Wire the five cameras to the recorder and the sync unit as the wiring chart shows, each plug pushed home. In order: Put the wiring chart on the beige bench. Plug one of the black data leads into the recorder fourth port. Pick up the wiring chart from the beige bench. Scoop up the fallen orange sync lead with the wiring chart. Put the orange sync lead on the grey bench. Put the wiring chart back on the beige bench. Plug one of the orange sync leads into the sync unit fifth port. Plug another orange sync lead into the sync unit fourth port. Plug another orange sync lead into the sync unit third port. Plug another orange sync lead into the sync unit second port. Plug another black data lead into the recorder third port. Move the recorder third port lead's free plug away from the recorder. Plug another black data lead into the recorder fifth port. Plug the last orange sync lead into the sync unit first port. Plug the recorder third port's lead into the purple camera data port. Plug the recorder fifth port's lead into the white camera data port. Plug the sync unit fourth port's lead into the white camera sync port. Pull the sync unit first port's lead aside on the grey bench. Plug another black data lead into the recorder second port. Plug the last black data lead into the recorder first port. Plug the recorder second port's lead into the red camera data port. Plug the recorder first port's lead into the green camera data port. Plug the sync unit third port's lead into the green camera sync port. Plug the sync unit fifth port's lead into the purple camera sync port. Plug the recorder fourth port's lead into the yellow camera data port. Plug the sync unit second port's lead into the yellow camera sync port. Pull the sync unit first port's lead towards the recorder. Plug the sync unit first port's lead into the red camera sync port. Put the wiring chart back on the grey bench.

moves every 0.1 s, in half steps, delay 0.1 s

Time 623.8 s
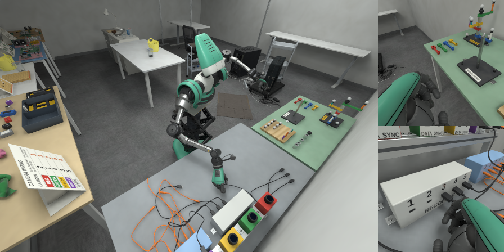C542 R562733364548586484469500405017t517524607i517569608m506544574r490540566l478540560e479696449 L684691583523587456411500455014t517473607i517432608m506457574r490460566l479461559e597637658

R496496531502442499500
R498496530500440500500
R499498528500440500500
R499502528502442499500
R498506527502442499500
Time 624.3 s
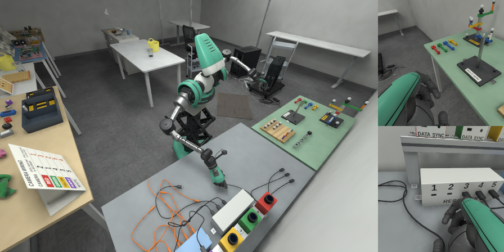C542 R562732373549587509519500402017t517524607i517569608m506544574r490540566l478540560e468686448 L684691583523587456411500455014t517473607i517432608m506457574r490460566l479461559e597637658

R498506524500442500500
R502508522500442500500
R503512520502442499500
R503520523500450497500
R503526523499462498500
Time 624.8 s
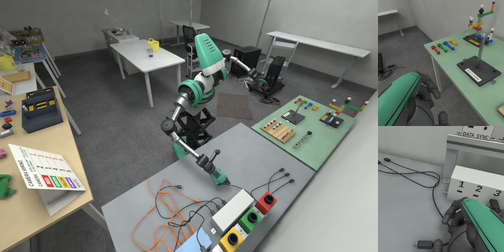C542 R562734380539587532563500423017t517524607i517569608m506544574r490540566l478540560e472688447 L684691583523587456411500455014t517473607i517432608m506457574r490460566l479461559e597637658

R501522517500478500500
hold
R498502501500498500500
hold
hold
